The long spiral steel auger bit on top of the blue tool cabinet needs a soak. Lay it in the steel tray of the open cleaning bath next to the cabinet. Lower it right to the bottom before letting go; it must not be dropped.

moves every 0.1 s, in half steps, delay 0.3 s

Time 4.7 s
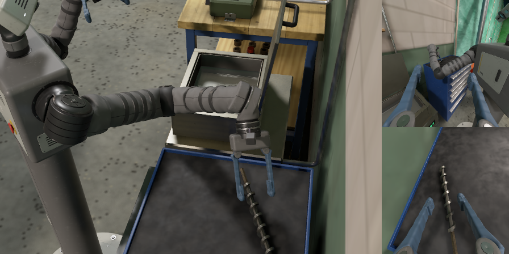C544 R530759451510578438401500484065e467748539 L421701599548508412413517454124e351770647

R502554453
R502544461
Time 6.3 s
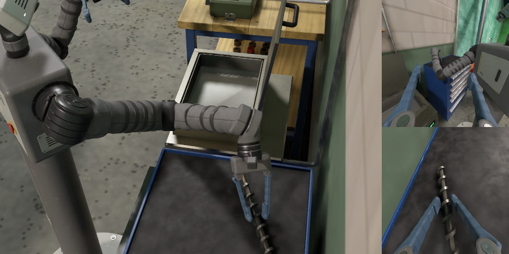C544 R530770441510578438401500484026e468757531 L421701599548508412413517454124e351770647

R501402558502490499500
R498402582505482497500
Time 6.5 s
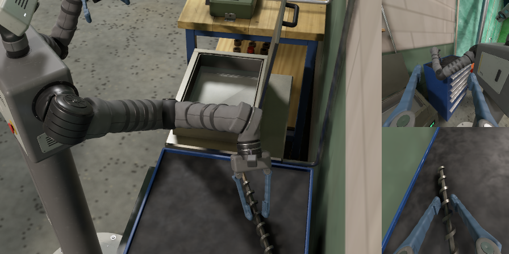C544 R530767441510578438401500483026e468756532 L421701599548508412413517454124e351770647

R499412603507474498500e473442561
R498424615509472498500e467472545
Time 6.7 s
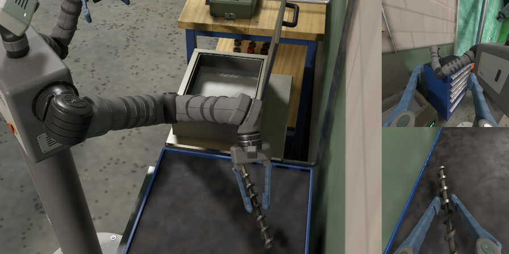C544 R530760444511578438401500483026e470751534 L421701599548508412413517454124e351770647

R499438618509472498500e470500527
R498450613509474498500e475514516
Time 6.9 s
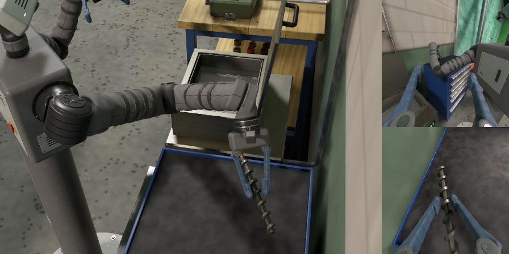C544 R530752451515578440403501477026e469745539 L421701599548508412413517454124e351770647

R499462595506480500500e481516507
R501474573e489514501
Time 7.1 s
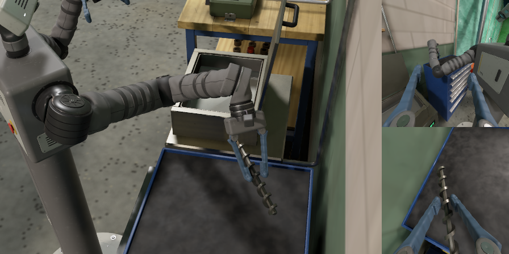C544 R530746460520580443405503470026e467742543 L421701599548508412413517454124e351770647

R501484544
hold
